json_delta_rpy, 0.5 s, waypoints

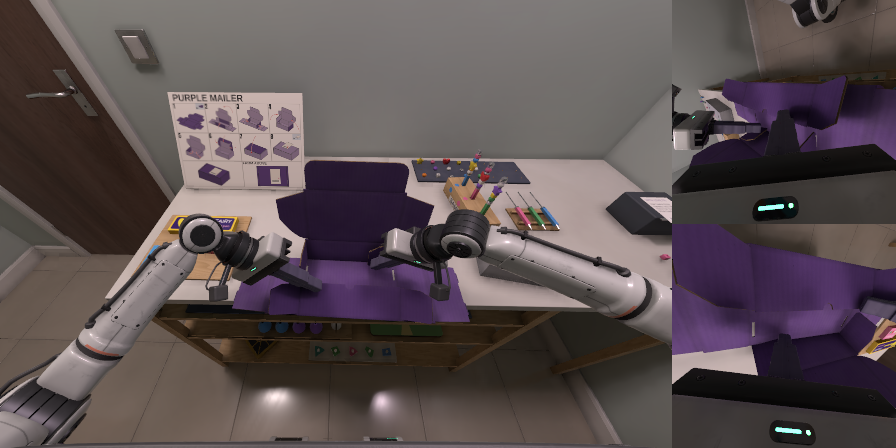R 475 -100 813, 33 39 -86, 3 91 42, 0. L 408 47 832, 1 -70 -72, 0 72 -70, 0. Base. Head 0 48. Camera 148 0 1327, 67 0 -74, 0 -100 0

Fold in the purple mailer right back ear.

{"right": {"position": {"x": -35.4, "y": 12.3, "z": 32.4}, "rotation": {"roll": -0.3, "pitch": 0.1, "yaw": 0.0}, "grip": 0.31}, "left": {"position": {"x": -0.2, "y": 1.4, "z": -4.7}, "rotation": {"roll": 0.6, "pitch": 0.4, "yaw": 0.1}}, "head": {"pan": -0.1, "tilt": -0.1}}
